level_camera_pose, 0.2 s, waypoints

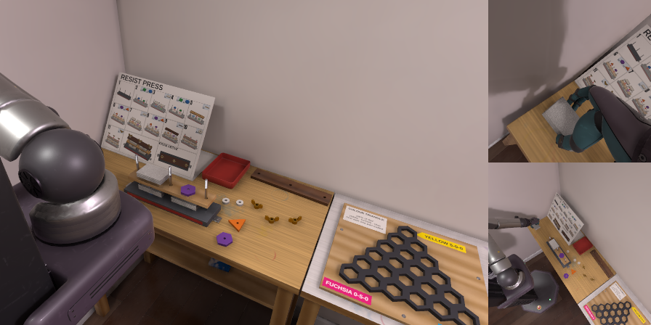R -520 637 896, 0 100 1, 4 -1 100, 56, tips 15 10 124, 24 84 125, 6 78 125, -10 42 56, -22 42 51. Base. Camera 700, 5 56 83, 100 -8 0
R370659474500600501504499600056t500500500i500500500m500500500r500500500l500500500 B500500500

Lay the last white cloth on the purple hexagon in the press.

R371644474500600501504499600042t501511499i499493500m500497499r500500501l501499501
